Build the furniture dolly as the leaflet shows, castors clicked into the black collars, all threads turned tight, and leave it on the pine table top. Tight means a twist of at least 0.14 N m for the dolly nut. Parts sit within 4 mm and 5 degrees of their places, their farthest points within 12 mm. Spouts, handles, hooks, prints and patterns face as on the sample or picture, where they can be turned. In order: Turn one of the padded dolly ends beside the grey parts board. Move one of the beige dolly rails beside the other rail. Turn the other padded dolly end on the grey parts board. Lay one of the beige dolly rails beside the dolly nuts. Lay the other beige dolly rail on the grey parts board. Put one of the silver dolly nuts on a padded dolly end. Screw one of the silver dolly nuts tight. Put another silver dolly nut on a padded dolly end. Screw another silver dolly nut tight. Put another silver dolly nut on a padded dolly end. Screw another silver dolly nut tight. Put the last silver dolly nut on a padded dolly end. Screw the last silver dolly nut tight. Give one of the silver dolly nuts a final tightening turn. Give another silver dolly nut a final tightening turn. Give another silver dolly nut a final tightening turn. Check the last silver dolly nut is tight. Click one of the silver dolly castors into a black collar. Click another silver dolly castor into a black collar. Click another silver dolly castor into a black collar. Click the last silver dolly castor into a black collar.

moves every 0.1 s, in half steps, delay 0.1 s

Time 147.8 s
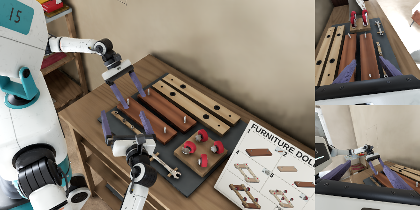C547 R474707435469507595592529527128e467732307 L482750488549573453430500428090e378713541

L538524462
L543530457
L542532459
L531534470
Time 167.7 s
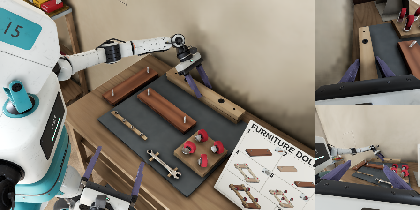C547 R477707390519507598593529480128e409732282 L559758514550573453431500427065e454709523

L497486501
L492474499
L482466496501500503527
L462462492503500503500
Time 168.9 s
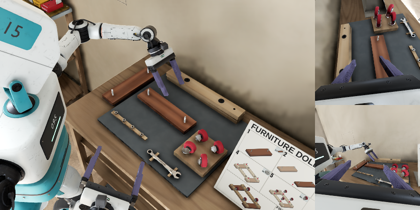C547 R477707390519507598593530480128e409732282 L521747506542581459430501429092e420697543

L420504483504504506500
L444506489
L466504494500502504500
L484502497
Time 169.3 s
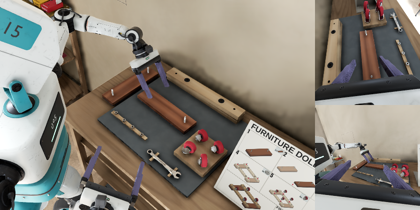C547 R477707390519507598593529480128e409732282 L505748503539583461429500430092e406685545

L494500498
L500500500500500500500
hold
L500500500
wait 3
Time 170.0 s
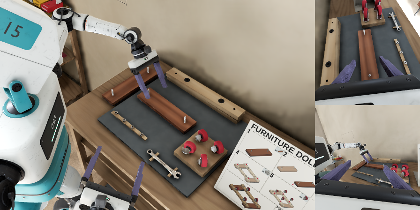C547 R477707390519507598593529480128e409732282 L504748502538584461428500430092e405684545

L507504494
L514510489
L523520477
L531528468
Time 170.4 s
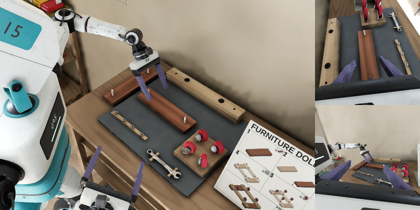C547 R477707390519507598593529480128e409732282 L506749501538584461428500430092e407686545

L536532463
L536534463
L528536471
L520536480
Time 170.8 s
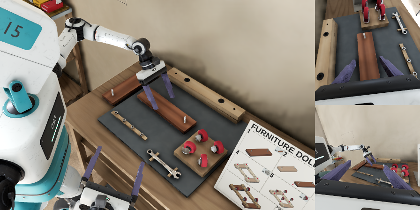C547 R477707390519507598593530480128e409732282 L513757493538584461428500430092e416695544

L510534491
L503530497
L500522500
L500514500
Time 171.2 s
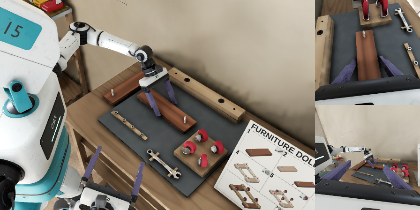C547 R477707390519507598593529480128e409732282 L515764491538584461428500430092e419699543

hold
hold
L498500499500500500497
L500500500500500500496
hold
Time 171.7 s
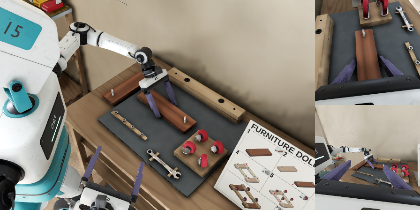C547 R477707390519507598593529480128e409732282 L515765491538584461428500430092e419699543

L500500500
L500500500500500500497
hold
L500500500500500500497
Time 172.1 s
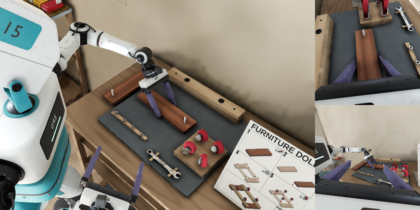C547 R477707390519507598593529480128e409732282 L515765491538584461428500430085e419700543

hold
L500500500500500500497
hold
L500500500500500500497
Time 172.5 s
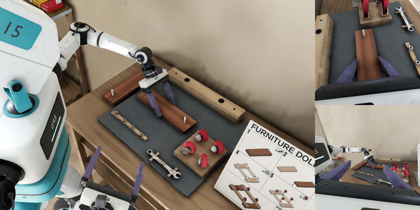C547 R477707390519507598593530480128e409732282 L515765491538584461428500430079e419700543

hold
L500500500500500500497
hold
L500500500500500500497
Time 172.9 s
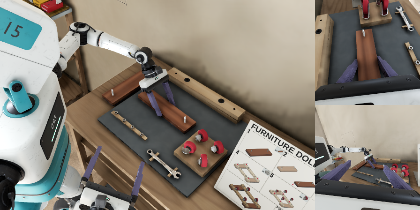C547 R477707390519507598593529480128e409732282 L515765491538584461428500430074e419700543

hold
L500500500500500500497
hold
L500494500500500500497
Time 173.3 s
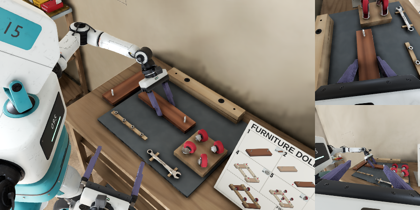C547 R477707390519507598593529480128e409732282 L515765491538584461428500430070e419700543

L500488500
L501476498500498500497
L503468499500496500500
L506464496501490498497
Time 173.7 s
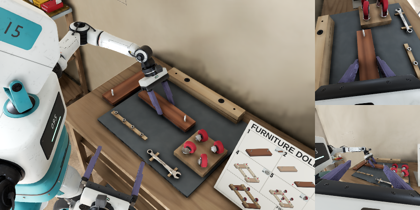C547 R477707390519507598593530480128e409732282 L515762491538584461429500430066e419699543

L509468495501482498500
L512478492498474499500
L517486490498468499497e510500498
L519490486500466500500e517502496
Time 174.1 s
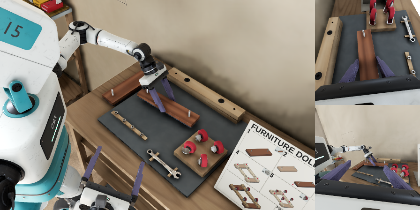C547 R477707390519507598593529480128e409732282 L517757490544584468441500419064e419698543

L517490486500466500500
L516494487498464499500
L516496489498464499500
L516494489498464499500
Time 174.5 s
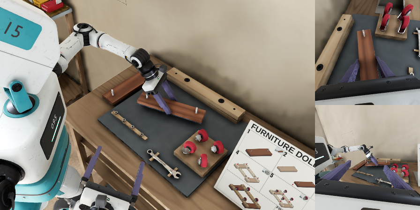C547 R477707390519507598593530480128e409732282 L521756487551584481465500406063e424700542

L516494487500464500500
L516496489500464500500
L516498489498464499500
L516496489498464499500
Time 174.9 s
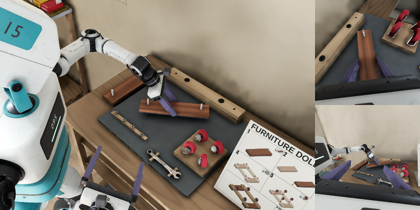C547 R477707390519507598593530480128e409732282 L525755485554584496492500400063e432705538

L514496489500464500500
L514498489500464500500
L514498489498464499500
L514498489498464499500
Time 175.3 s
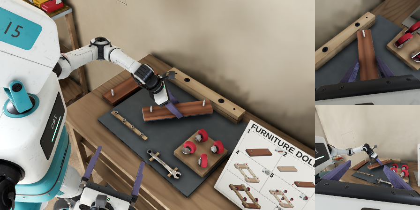C547 R477707390519507598593530480128e409732282 L528755482553584511520500402063e442711531

L512498488500466500500
L512498488500466500500
L512500488500464500500
L512502488500464500500e546500455
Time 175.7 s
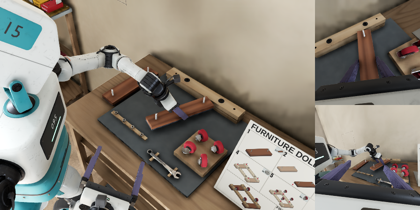C547 R477707390519507598593530480128e409732282 L531755480548584525546500411063e452715522

L510504487500466500500e544486458
L509508489501470498500e533486469
L506518492501476498500e526486474
L504526495500486500500e515490485
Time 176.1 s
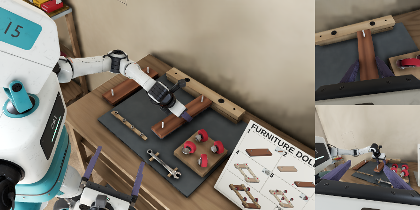C547 R477707390519507598593530480128e409732282 L533757477541584536567500426063e462714513

L502530496500492500497e509488493
L501528498498496499496
L501520498498500499508
L498512499
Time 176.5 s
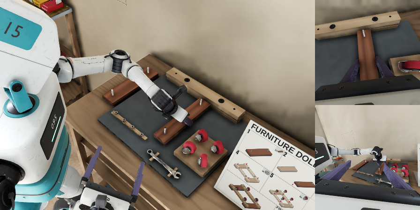C547 R477707390519507598593530480128e409732282 L534763477538584538571500430063e464712511

L498506499
L500502500502500501497
hold
hold
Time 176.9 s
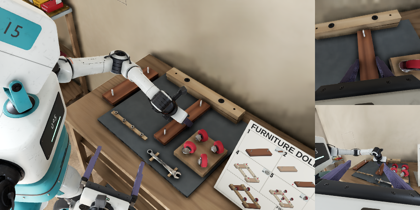C547 R476707390519507598593529480128e409732282 L534764477539584539571500429062e464713511

hold
hold
hold
L500498500
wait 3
L500500500500500500529
hold
hold
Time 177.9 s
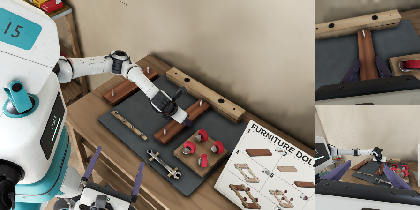C547 R477707390519507598593530480128e409732282 L534764477539584539571500429060e464713511

hold
hold
hold
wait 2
L500496500
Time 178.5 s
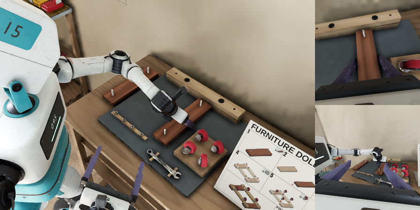C547 R477707390519507598593529480128e409732282 L534764477539584539571500429089e464713511

L499488502
L500476504500502500500
L501468507500504500497
L505464513501512498500
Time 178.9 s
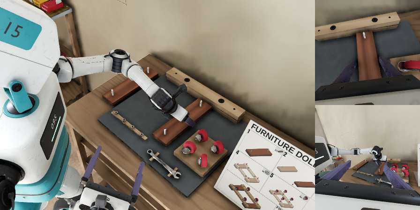C547 R477707390519507598593529480128e409732282 L534761477539584538570500429089e464712511

L508466521501518498500
L511472529501526498500
L513478534503532497500
L514484537502534496497
